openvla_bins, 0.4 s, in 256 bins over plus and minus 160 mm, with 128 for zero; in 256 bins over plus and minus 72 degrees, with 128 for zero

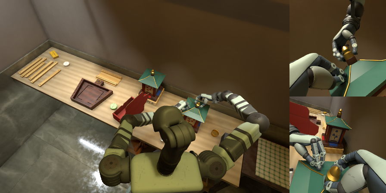R 371 54 1203, -47 71 52, -49 -70 51, 24, tips 12 18 105, 20 54 106, 5 55 105, -8 34 55. L 312 78 1229, 75 23 62, -43 88 20, 0, tips 13 -38 104, 20 -42 106, 4 -38 105, -8 -34 52. Base. Camera 1204, 3 -61 -79

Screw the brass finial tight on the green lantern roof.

128 128 128 128 130 131 11 130 152 119 126 116 124 127 118 123 128 128 126 128 128 128 128 128 128 0 128 128 128 128 128 128 128 128 128 128 128 128 128 128 128
